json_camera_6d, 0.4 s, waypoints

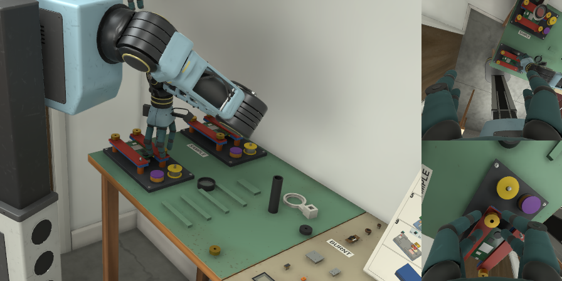R -143 21 1473, -8 89 45, -30 41 -86, 32, tips 19 -24 131, 19 24 131, -19 24 131, -19 -24 131. L -257 -383 1430, -8 89 45, 86 29 -42, 112, tips 19 66 131, 19 -66 131, -19 -66 131, -19 66 131. Base. Camera 759, 8 -89 -45
{"right": {"position": [-0.143, 0.021, 1.473], "rotation": [0.951, 0.204, -0.234, -0.301, 0.413, -0.860], "gripper": 0.032, "thumb": [0.019, -0.024, 0.131], "index": [0.019, 0.024, 0.131], "middle": [-0.019, 0.024, 0.131], "ring": [-0.019, -0.024, 0.131]}, "left": {"position": [-0.257, -0.383, 1.430], "rotation": [0.503, -0.350, 0.790, 0.860, 0.290, -0.419], "gripper": 0.112, "thumb": [0.019, 0.066, 0.131], "index": [0.019, -0.066, 0.131], "middle": [-0.019, -0.066, 0.131], "ring": [-0.019, 0.066, 0.131]}, "base": [0.000, 0.000, 0.000]}

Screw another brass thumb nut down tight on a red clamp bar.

{"right": {"position": [-0.141, 0.025, 1.466], "rotation": [0.687, -0.279, 0.671, 0.722, 0.364, -0.588], "gripper": 0.032, "thumb": [0.019, -0.024, 0.131], "index": [0.019, 0.025, 0.131], "middle": [-0.019, 0.024, 0.131], "ring": [-0.019, -0.024, 0.131]}, "left": {"position": [-0.257, -0.384, 1.430], "rotation": [0.503, -0.351, 0.790, 0.860, 0.290, -0.419], "gripper": 0.112, "thumb": [0.019, 0.066, 0.131], "index": [0.019, -0.066, 0.131], "middle": [-0.019, -0.066, 0.131], "ring": [-0.019, 0.066, 0.131]}, "base": [0.000, 0.000, 0.000]}
